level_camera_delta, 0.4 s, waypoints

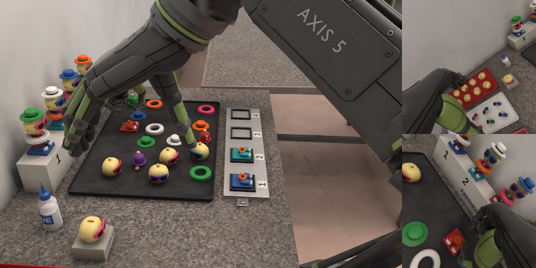R -195 477 855, 0 100 0, -94 0 -35, 13, tips 17 28 107, 18 66 108, 6 44 74, -10 40 66, -21 39 59. L -73 228 351, 0 100 0, 100 0 -8, 96, tips 15 12 123, 21 -106 124, 4 -106 125, -13 -107 122, -28 -104 102. Base. Camera 530, 0 54 84, 100 0 0

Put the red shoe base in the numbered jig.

R500534500500500500499t500502500i500497500m500500499r500500500l500500500 L500500500500500500500 B500500500
